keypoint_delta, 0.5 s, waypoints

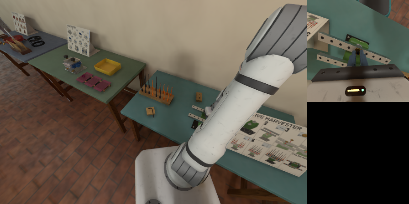R 358 640 354, 1 100 1, -100 1 3, 12. Base. Camera 807, 0 79 62, 100 0 0

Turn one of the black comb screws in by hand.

R496502504 B500500500
